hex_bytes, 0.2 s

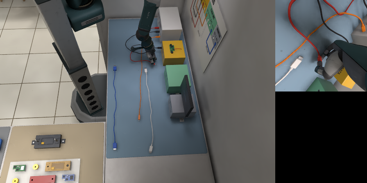R 122 1062 759, 33 68 -66, 24 61 75, 1, tips 18 34 106, 19 55 109, 7 45 63. Base. Camera 1076, 1 88 47, 100 -1 0

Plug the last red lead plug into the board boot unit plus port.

7E88A978E74982D520FFF800800800800800800800800800800800800
